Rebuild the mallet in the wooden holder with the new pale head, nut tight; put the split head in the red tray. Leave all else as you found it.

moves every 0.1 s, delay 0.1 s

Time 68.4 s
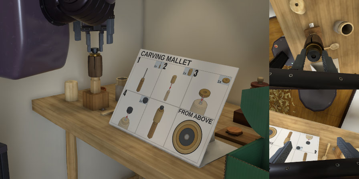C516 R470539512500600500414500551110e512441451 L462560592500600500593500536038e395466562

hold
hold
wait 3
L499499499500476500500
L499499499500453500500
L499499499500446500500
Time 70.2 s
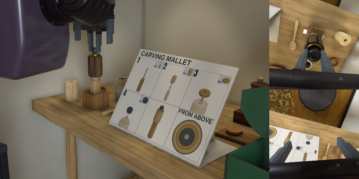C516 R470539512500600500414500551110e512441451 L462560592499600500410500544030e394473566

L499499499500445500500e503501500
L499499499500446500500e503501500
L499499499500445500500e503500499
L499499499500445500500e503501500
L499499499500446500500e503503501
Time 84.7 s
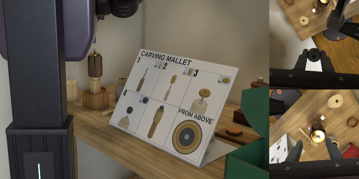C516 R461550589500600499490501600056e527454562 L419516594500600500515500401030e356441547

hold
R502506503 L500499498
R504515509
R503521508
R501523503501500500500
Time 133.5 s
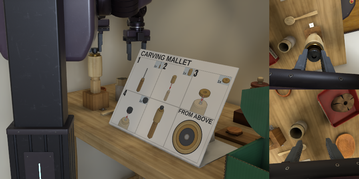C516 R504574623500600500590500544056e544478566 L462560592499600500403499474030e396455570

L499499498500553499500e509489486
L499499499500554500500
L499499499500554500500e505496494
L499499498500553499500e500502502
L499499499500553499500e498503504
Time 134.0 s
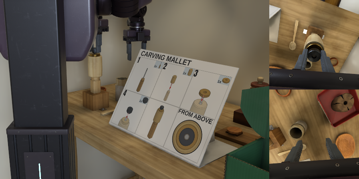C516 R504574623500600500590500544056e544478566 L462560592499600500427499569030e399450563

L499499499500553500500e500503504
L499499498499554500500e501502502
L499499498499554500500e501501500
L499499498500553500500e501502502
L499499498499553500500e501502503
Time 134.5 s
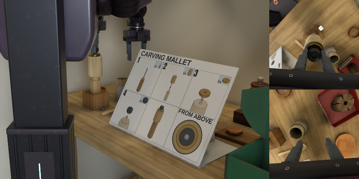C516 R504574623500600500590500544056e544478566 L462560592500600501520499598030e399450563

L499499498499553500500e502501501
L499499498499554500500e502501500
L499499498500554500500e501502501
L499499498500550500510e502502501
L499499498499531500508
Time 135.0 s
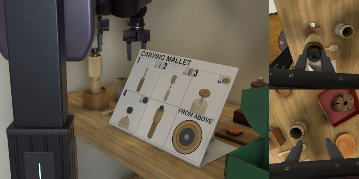C516 R504574623500600500590500544056e544478566 L462560592500600500594500535030e399450563

hold
L499499498500502500500
hold
hold
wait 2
L499499499500477500500
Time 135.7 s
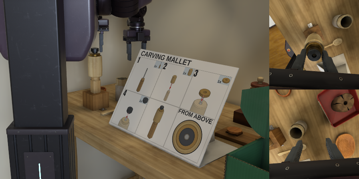C516 R504574623500600500590500544056e544478566 L462560592500600500599500517038e399450563

L499499499500454500500
L499500500500447500500
L499500500500447500500
L499499499500447500500
L499499498500447500500
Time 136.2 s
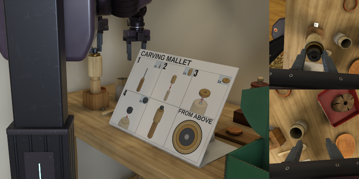C516 R504574623500600500590500544056e544478566 L462560592500600500561500579038e396455569

L499499498501446500500
L499500499501446500500
L499500499500447500500
L499499499500447500500
L499499499500447500500
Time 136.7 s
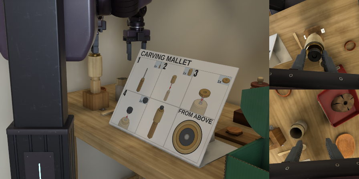C516 R504574623500600500590500544056e544478566 L462560592500600500464500593038e392463576

L499500499500447500500
L499500499500446500500e500512507
L499499499500446500500e501503502
L499499498500447500500
L499499498500447500500e502501500
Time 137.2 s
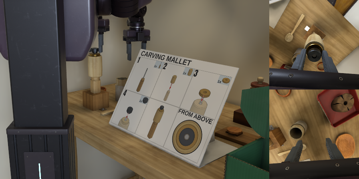C516 R504574623500600500590500544056e544478566 L462560592500600500402500519038e391469581

L499500499500447500500e503499498
L498499499500447501500e503499499
L499499499500447500500e502502501
L499499499500446500500e501501500
L499500499500446500500e502499499
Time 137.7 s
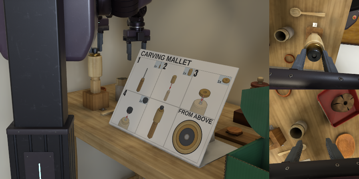C516 R504574623500600500590500544056e544478566 L462560592500600500432500427038e391469581

L499499499500447500500e502500500
L499499498500447500500e501502501
L499500499500446500500e501504502
L499500499500446500500e502500500
L499499499500450500500e501501500
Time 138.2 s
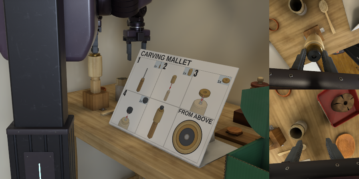C516 R504574623500600500590500544056e544478566 L462560592500600500527500404038e391469581

L499499498500470500500
L499499499500490500500
hold
L498500499500500500482
hold
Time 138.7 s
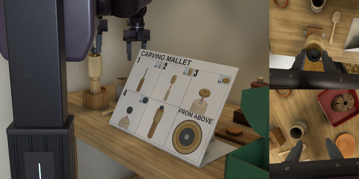C516 R504574623500600500590500544056e544478566 L462560592500600500568500427038e391470581

hold
hold
hold
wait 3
L499499498500523500500
L499499498500545500500
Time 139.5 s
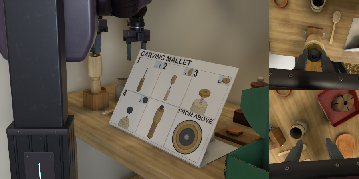C516 R504574623500600500590500544056e544478566 L462560592500600499568500427030e391470581

L499499499500552500500e505485491
L499499499500553500500
L499499498500554499500
L499499499500554499500e506486489
L499499499500553500500
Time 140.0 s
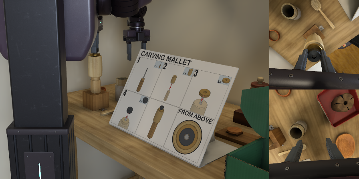C516 R504574623500600500590500544056e544478566 L462560592500600500471500404030e393461575

L499499499501553500500
L499499499501554500500e508488487
L499499499500554500500
L499499499500553500500
L499499499500553500500e509488485
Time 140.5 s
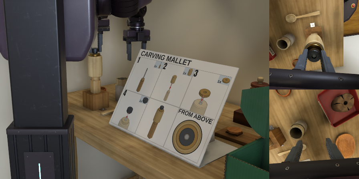C516 R504574623500600500590500544056e544478566 L462560592500600500406499465030e396455570

L499499499500553499500
L499499499500554499500e506494492
L499499499500554500500e503499498
L499499499500553500500e502501500
L499499499500553499500e501501500
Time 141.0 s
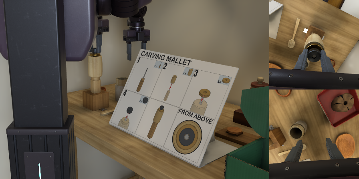C516 R504574623500600500590500544056e544478566 L462561592500600500421500561030e399451564

L499499499500553499500e501501501
L499499499500553500500e501502502
L500499499500554500500e502501501
L500499499500554500500e501502502
L499499498500553500500e500502503
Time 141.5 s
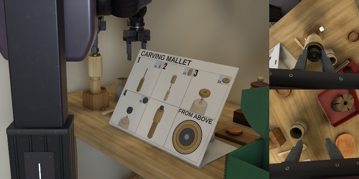C516 R504574623500600500590500544056e544478566 L462561592500600500510500599030e399451563

L499499499500553499500e500502503
L499499499500554499500e500502502
L499499498500554500500e502502501
L499499498500550500510e502502501
L499499499500531500508
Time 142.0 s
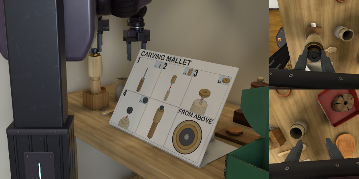C516 R504574623500600500590500544056e544478566 L462561592500600500590500544030e399451564

hold
hold
L499499499500500500500
L499500499
hold
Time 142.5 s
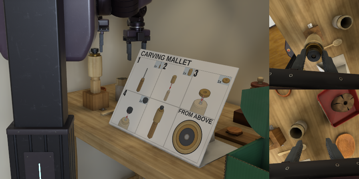C516 R504574623500600500590500544056e544478566 L462560592500600500598500517038e399451564

hold
hold
L499499498500477500500
L499499498500455500500
L499499499500447500500
L499499500500447500500
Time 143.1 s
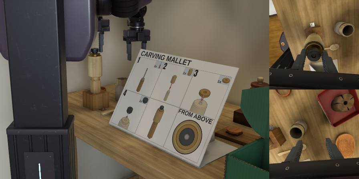C516 R504574623500600500590500544056e544478566 L462561592500600500587500549038e398453567

L499499499501447500500
L499500498501447500500
L499499499500447500500
L498499499500446500500
L498500499500446500500
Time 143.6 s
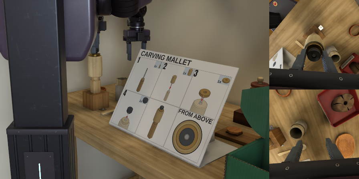C516 R504574623500600500590500544056e544478566 L462560592500600500505500600038e394460574

L499500499500447500500
L499499498500447500500
L499499498501447500500e499512507
L499499499501447500500
L499499499500447500500e502504502
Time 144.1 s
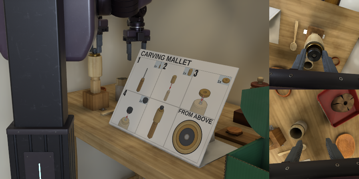C516 R504574623500600500590500544056e544478566 L462560592500600500417500556038e391468580

L499499499500446500500e502500500
L499500498500446500500e502500500
L499500498500447500500e502500500
L499499499500447500500e502501500
L499499499500447500500e502501500
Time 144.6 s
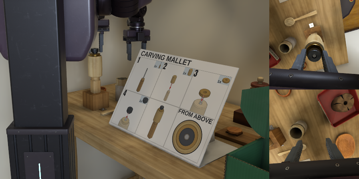C516 R504574623500600500590500544056e544478566 L462561592500600500409500459038e391469581

L499499499500447500500e501502501
L499499499500446500500e502499499
L499499498500446500500
L499499498500447500500e501501501
L499500499500447500500e502499499
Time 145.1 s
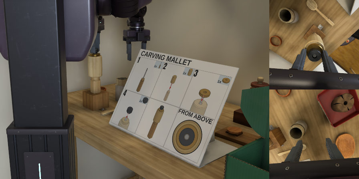C516 R504574623500600500590500544056e544478566 L462560592500600500487500401038e391470581

L498500499500446500500e502499499
L499499498500450500500
L499498499500469500500
hold
hold
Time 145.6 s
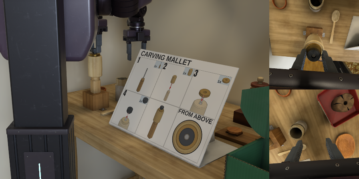C516 R504574623500600500590500544056e544478566 L462560592500600500567500426038e391471582

L499500499500500500482
hold
L499499498
hold
hold
hold
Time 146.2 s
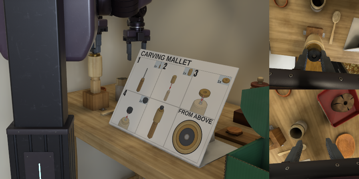C516 R504574623500600500590500544056e544478566 L462560592500600499568500427030e391471582

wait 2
L499499499500523500500e502493496
L499499499500545500500
L499500499501553500500e505486491
L499500498501553499500
L499499499500554499500e505486490
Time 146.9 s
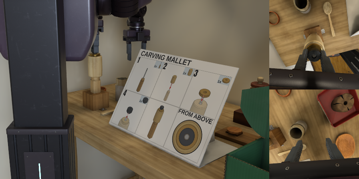C516 R504574623500600500590500544056e544478566 L462560592500600499521500402030e392466579

L499500499500554500500
L499500499501553500500
L499500499501553500500e507487488
L499500499500554500500
L499500499500554500500
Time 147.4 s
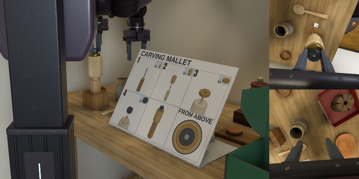C516 R504574623500600500590500544056e544478566 L462560592500600500421499438030e395457572

L499500499500553499500e508487486
L499500499500553499500
L499500499501553499500
L499500499501553499500
L500500500500554500500e504498496
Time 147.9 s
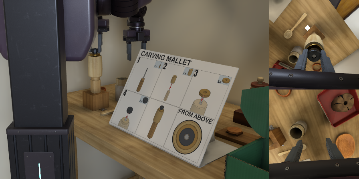C516 R504574623500600500590500544056e544478566 L462560592500600500403500524030e398452565

L500500499500554500500e502501501
L499500499500553499500e500502502
L499500499500553499500e499502502
L499500499500553499500e500502501
L500500499500554499500e501501501
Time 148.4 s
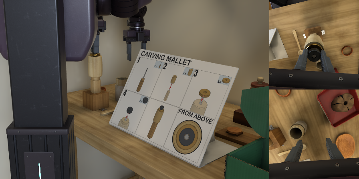C516 R504574623500600500590500544056e544478566 L462561592500600500479500598030e399451563

L500500499500554499500e501502502
L500500499500554499500e500502503
L499500499500553499500e499503505
L499500498500553500500e500503503
L499500498500554500500e501502502
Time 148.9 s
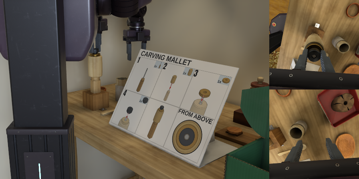C516 R504574623500600500590500544056e544478566 L462561592500600500565500576030e399451564

L499500498500550500510e500503503
L499500499500531500509
hold
hold
hold
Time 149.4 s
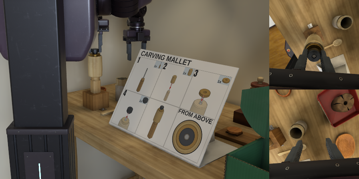C516 R504574623500600500590500544056e544478566 L462561592500600500598500517037e399451564

L499499499500500500500
hold
hold
L499499499500477500500
L499499499500455500500
L499499499500447499500
